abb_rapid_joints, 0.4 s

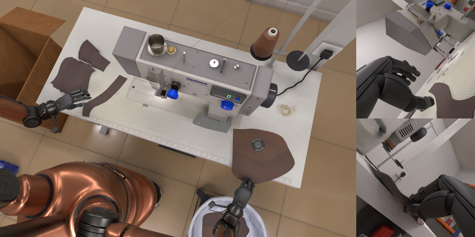R joints 84 54 7 97 -70 -78 6, 326 -609 774, 77 -20 -61, 59 -15 79, 0, tips 13 31 105, 18 40 105, 3 40 106, -11 38 102. L joints 41 52 9 128 -77 -64 -17, 433 129 814, 53 -53 -66, -47 47 -75, 44, tips 13 -11 105, 18 -68 106, 3 -67 105, -10 -68 102. Torso joints 47. Camera 226 -362 1801, 25 9 -97, 31 -95 -1
T_ROB_R: MoveAbsJ [84.4,54.3,7.0,96.5,-70.0,-78.2,5.5], vmax, fine, tool0;
T_ROB_R: g_MoveTo 0.0;
T_ROB_R: Set_thumb [12.8,30.9,105.5];
T_ROB_R: Set_index [17.8,40.4,105.0];
T_ROB_R: Set_middle [2.7,39.9,106.1];
T_ROB_R: Set_ring [-10.5,38.1,102.5];
T_ROB_L: MoveAbsJ [41.2,52.4,9.4,128.1,-76.9,-64.4,-16.8], vmax, fine, tool0;
T_ROB_L: g_MoveTo 44.0;
T_ROB_L: Set_thumb [12.9,-10.8,104.7];
T_ROB_L: Set_index [17.7,-67.6,105.5];
T_ROB_L: Set_middle [3.4,-67.3,105.5];
T_ROB_L: Set_ring [-10.5,-67.7,102.4];
Set_torso [47.5];

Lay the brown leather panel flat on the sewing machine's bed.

T_ROB_R: MoveAbsJ [86.6,45.5,5.9,104.3,-72.9,-80.3,7.6], vmax, fine, tool0;
T_ROB_R: Set_thumb [20.0,75.8,73.9];
T_ROB_R: Set_index [14.0,14.3,88.5];
T_ROB_R: Set_middle [5.7,24.6,96.1];
T_ROB_R: Set_ring [-10.5,38.5,102.1];
T_ROB_L: Set_index [17.6,-67.7,105.5];
T_ROB_L: Set_ring [-10.5,-67.3,102.4];
